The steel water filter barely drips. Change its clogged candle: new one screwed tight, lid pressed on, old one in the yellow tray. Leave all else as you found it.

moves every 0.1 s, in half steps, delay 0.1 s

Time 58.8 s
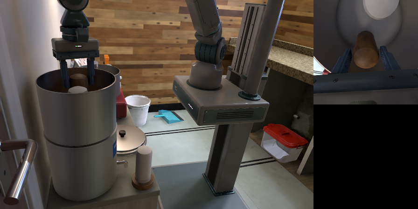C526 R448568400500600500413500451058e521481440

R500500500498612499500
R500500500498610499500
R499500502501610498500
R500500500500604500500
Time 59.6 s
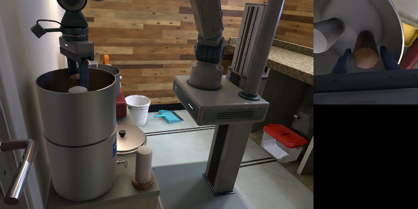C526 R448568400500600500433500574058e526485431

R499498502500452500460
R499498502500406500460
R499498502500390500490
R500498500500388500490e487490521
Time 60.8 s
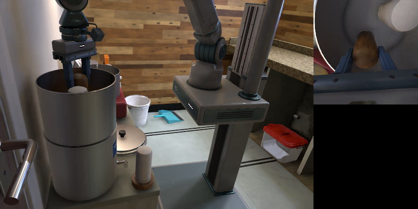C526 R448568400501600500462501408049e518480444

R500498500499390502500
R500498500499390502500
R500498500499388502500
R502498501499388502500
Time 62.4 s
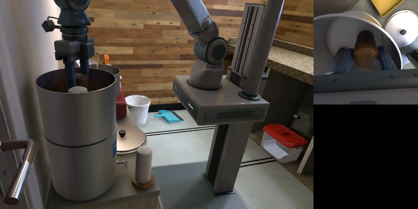C526 R448568400501600501519499598049e504480462

R498498499499434502500
hold
hold
hold
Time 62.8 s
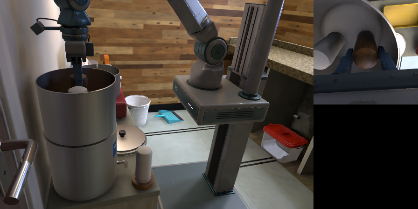C526 R448568400501600500469500595049e501482464

R499498502499546502510
R499500502499594502509
R500500500497612500500
R501500498498612499500
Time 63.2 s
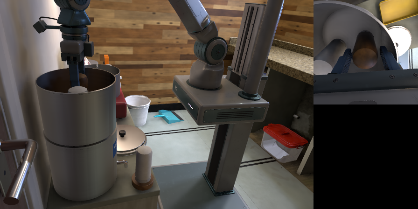C526 R448568400500600500502500600058e503481463

R500500500498612499500
R500500500500612500500
R502500501500612500500
R501500498500612500500
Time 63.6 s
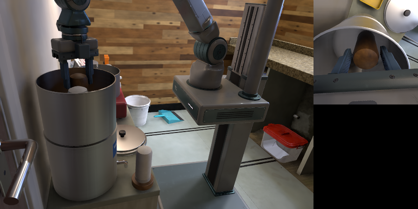C526 R448568400500600500582500557058e508479458

R500500500498612499500
R500500500498612499500e521498475
R502500501498610499500
R501498498500610500500
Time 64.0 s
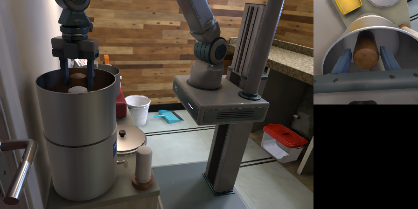C526 R448568400500600500599500487058e511479454

R499498502501612498500
R499500502498612499500
R500500500498612499500
R500500500498612499500
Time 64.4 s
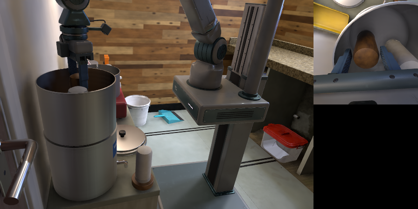C526 R448568400500600500557500418058e515479450

R500500500500610500500
R500500500500610500500
R502500501498612499500
R500500500498612499500
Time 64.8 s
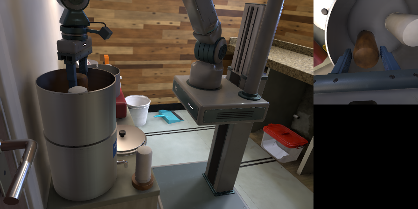C526 R448568400500600500478500403058e518479445

R500500500500612497500
R500500500501612498500e519510471
R500500500500610500500
R500500500500610500500
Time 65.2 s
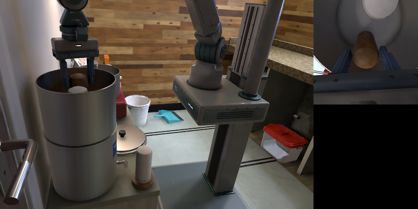C526 R448568400501600500412501452058e521481440

R500500503500612500500
R499500502500612500500
R500500500498612499500
R500500500498604499500
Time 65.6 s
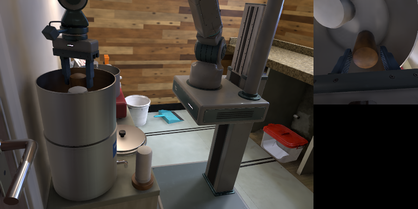C526 R448568400500600500405500532058e525483435

R500500500500564500500
R500500500500522500500
R500500500500504500500
hold
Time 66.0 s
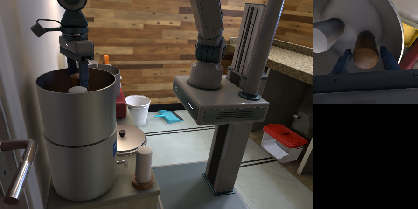C526 R448568399500600500432500574058e526485432

hold
R500500500500452500460
R500500500502406501460
R499498502502390501460
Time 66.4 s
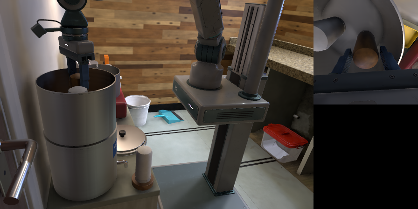C526 R448568399500600500423500564049e526484433

R499498502499388502490e489488522
R499498502499388502490
R499498502500388503490
R499498502500388503500
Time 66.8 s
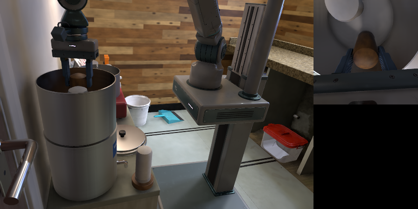C526 R448568399501600500403501477049e522481439

R499498502500388503500
R500498500500388503500
R500498500500388503500
R500498500500390503500
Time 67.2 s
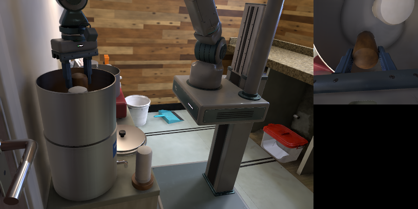C526 R448568400501600500444501417049e519480442

R500498500499390502500
R500498500499388502500
R500498500499388502500
R500498500499388502500
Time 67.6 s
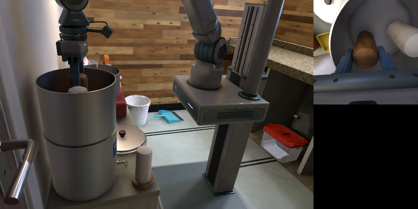C526 R448568399501600501533500406049e515479448

R499498502499388502500
R500498503499388502500
R500498503499388502500
R502498501499388502500
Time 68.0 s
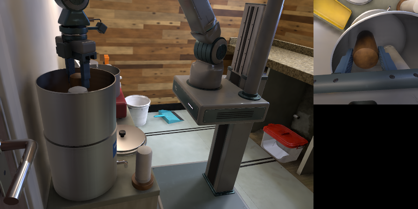C526 R448568399501600501588500452049e512479452

R500498500499388502500
R500498500499390502500
R500498500499390502500e490500517
R499498502499388502500
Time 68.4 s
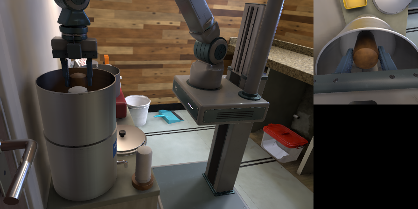C526 R448568399501600501594499533049e508479457

R499498502499388502500
R499498502499388502500
R500498500499388502500
R500498500499388502500
